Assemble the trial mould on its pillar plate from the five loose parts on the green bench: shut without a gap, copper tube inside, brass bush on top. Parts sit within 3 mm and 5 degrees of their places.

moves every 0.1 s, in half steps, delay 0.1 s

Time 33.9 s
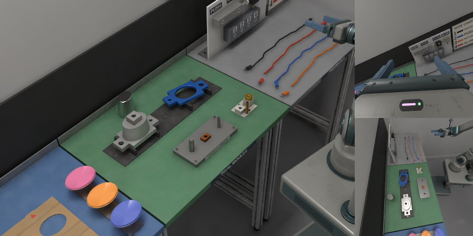C543 R601737622430507571569530565110e621677517

hold
B500500505
B500500517
B500500535
R499500499 B500500551
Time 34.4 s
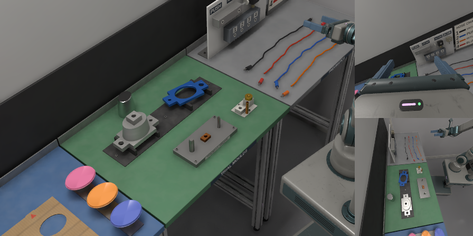C543 R596737621427507568566530568110e620677516

B500500563
R497500500 B500500569
B500500571
B500500568
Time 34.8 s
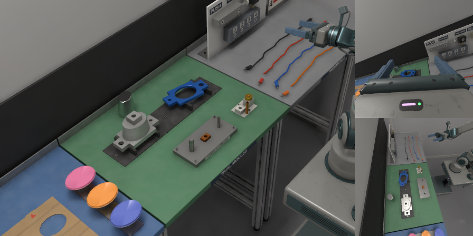C543 R575737612415507552552530580110e620677514

B500500561
B500500550
B500500535
R503500501 B500500518
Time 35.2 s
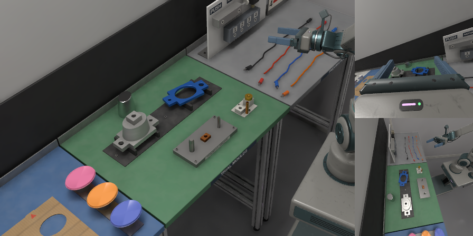C543 R560737602408507539539530587110e619677512

hold
hold
R501500502
hold
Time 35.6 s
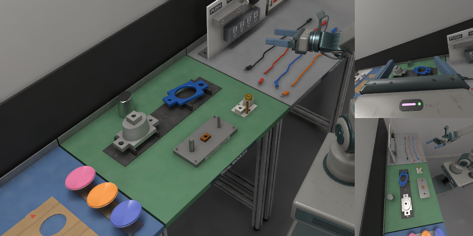C543 R560737602408507538538530587110e619677512

hold
hold
hold
R498504501498502496500
R498510501496506491500
